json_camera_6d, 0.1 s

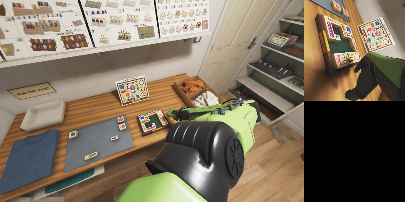R 168 137 876, 24 43 87, -81 -40 42, 36, tips 15 11 125, 15 82 125, 6 43 74, -10 40 66. Base. Head -52 49. Camera 828, 0 -66 -75
{"arm": {"position": [0.168, 0.137, 0.876], "rotation": [-0.532, 0.808, -0.251, -0.811, -0.403, 0.424], "gripper": 0.036, "thumb": [0.015, 0.011, 0.125], "index": [0.015, 0.082, 0.125], "middle": [0.006, 0.043, 0.074], "ring": [-0.010, 0.040, 0.066]}, "base": [0.000, 0.000, 0.000], "head": [-0.901, 0.851]}

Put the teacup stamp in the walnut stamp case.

{"arm": {"position": [0.169, 0.137, 0.875], "rotation": [-0.534, 0.807, -0.251, -0.811, -0.405, 0.422], "gripper": 0.037, "thumb": [0.015, 0.011, 0.125], "index": [0.015, 0.082, 0.125], "middle": [0.006, 0.043, 0.073], "ring": [-0.010, 0.040, 0.066]}, "base": [0.002, 0.000, 0.009], "head": [-0.898, 0.851]}
